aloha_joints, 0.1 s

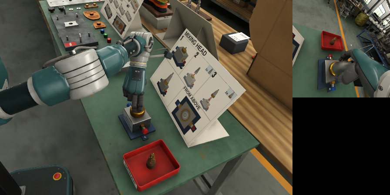R joints 111 1 -119 66 112 -110 164, 555 -7 125, 0 0 -100, -31 -95 0, 49, tips 15 15 124, 24 79 126, 6 80 125, -10 41 59, -22 40 54. Torso joints 579. Camera 421 -574 723, 20 69 -70, 98 -21 7
[1.943, 0.014, -2.069, 1.159, 1.949, -1.926, 2.856, 0.51, 0.015, 0.015, 0.124, 0.024, 0.079, 0.126, 0.006, 0.080, 0.125, -0.010, 0.041, 0.059, -0.022, 0.040, 0.054, 0.579]

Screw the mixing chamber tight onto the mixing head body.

[1.967, 0.041, -2.059, 1.261, 1.861, -1.874, 2.724, 0.50, 0.014, 0.015, 0.124, 0.024, 0.079, 0.126, 0.006, 0.078, 0.125, -0.010, 0.040, 0.065, -0.021, 0.038, 0.057, 0.579]
